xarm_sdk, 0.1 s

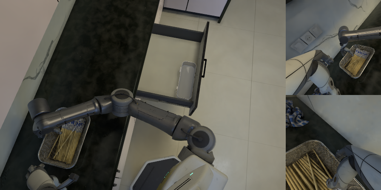R 688 92 907, -42 -10 -90, 70 60 -39, 55, tips 13 15 134, 25 86 135, 6 86 135, -11 87 131. L 482 199 1139, 0 0 -100, -100 0 0, 104, tips 9 10 133, 25 -112 135, 6 -113 135, -11 -113 131. Base. Camera 206 29 2004, 20 -30 -93, -83 -56 0
right.set_servo_cartesian([688.3, 91.9, 907.5, -156.8, -10.4, 126.2])
right.set_gripper_position(449)
right.move_thumb(12.9, 15.5, 133.6)
right.move_index(24.7, 86.5, 135.5)
right.move_middle(6.3, 86.3, 134.9)
right.move_ring(-11.2, 87.0, 131.3)
left.set_servo_cartesian([482.3, 199.1, 1138.8, 179.9, -0.1, -90.0])
left.set_gripper_position(850)
left.move_thumb(8.8, 9.9, 133.1)
left.move_index(24.9, -112.5, 134.8)
left.move_middle(6.5, -112.6, 135.3)
left.move_ring(-11.4, -113.3, 131.3)
base.move(0.0, 0.0, 0.0)

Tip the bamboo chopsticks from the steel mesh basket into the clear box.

right.set_servo_cartesian([681.5, 90.0, 897.1, -156.6, -10.5, 126.2])
right.set_gripper_position(447)
right.move_thumb(12.5, 16.0, 133.6)
right.move_index(24.7, 86.6, 135.4)
right.move_middle(6.4, 86.9, 134.8)
right.move_ring(-11.2, 86.9, 131.3)
left.set_servo_cartesian([482.2, 199.2, 1138.8, 179.8, 0.0, -90.0])
base.move(0.0, 0.1, 0.0)
